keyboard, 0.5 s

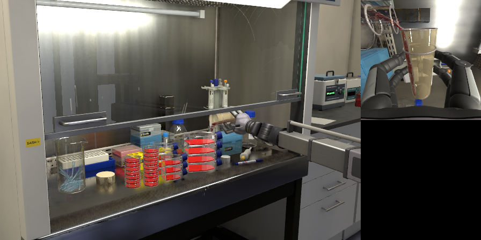R 200 321 1715, -66 -13 74, 9 -99 -9, 48, tips 18 -33 146, 18 31 146, -18 30 146, -18 -32 146. Camera 1296, 0 19 98, 100 -1 0

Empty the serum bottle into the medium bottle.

> a1 x14
